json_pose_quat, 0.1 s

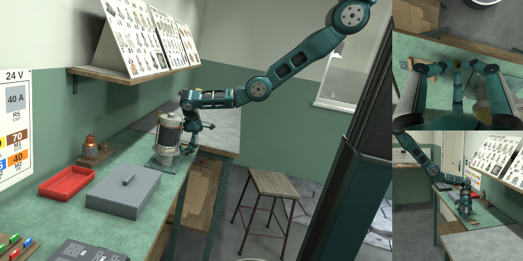R 525 -45 27, 0 0 -100, 16 99 0, 19, tips 0 -20 150, 15 9 149, -14 8 149. Base. Camera 273 985 462, 21 -93 -31, -95 -27 18
{"arm": {"position": [0.525, -0.045, 0.027], "rotation": [0.000, 0.080, 0.997, -0.001], "gripper": 0.019, "thumb": [0.000, -0.020, 0.150], "index": [0.015, 0.009, 0.149], "middle": [-0.014, 0.008, 0.149]}, "base": [0.000, 0.000, 0.000]}

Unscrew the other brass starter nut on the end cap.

{"arm": {"position": [0.537, -0.040, 0.064], "rotation": [0.000, 0.069, 0.998, -0.010], "gripper": 0.000, "thumb": [0.000, -0.012, 0.146], "index": [0.005, 0.003, 0.143], "middle": [-0.004, 0.003, 0.143]}}
